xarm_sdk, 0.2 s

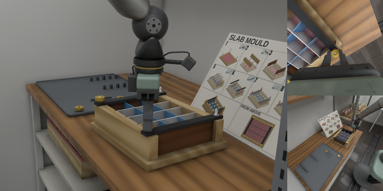R 504 -217 107, 0 0 -100, -52 -86 0, 25. Base. Camera 128 -878 400, 46 84 -29, 88 -48 2
arm.set_servo_cartesian([504.5, -216.6, 107.5, 180.0, 0.1, -31.1])
arm.set_gripper_position(195)
base.move(0.0, 0.0, 0.0)

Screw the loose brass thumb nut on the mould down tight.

arm.set_servo_cartesian([506.1, -218.0, 107.5, 180.3, -0.3, -58.6])
arm.set_gripper_position(0)
base.move(0.0, 0.1, 0.0)
